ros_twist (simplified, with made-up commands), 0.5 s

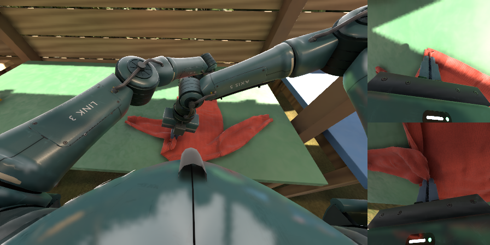R 355 52 37, 1 26 -97, -1 -97 -26, 4. L 597 39 26, 13 47 -87, 6 -88 -47, 3. Base. Head 3 52. Camera 105 4 435, 62 3 -78, 5 -100 0

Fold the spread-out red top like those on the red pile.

right_twist: {linear: {x: -0.001, y: -0.016, z: -0.013}, angular: {x: 0.05, y: 0.00, z: 0.00}}
right_gripper: {position: 0.002}
left_twist: {linear: {x: -0.002, y: -0.010, z: -0.006}, angular: {x: 0.10, y: -0.01, z: 0.00}}
left_gripper: {position: 0.000}
cmd_vel: {linear: {x: 0.000, y: 0.000}, angular: {z: 0.000}}
head: {pan: 0.00, tilt: 0.00}
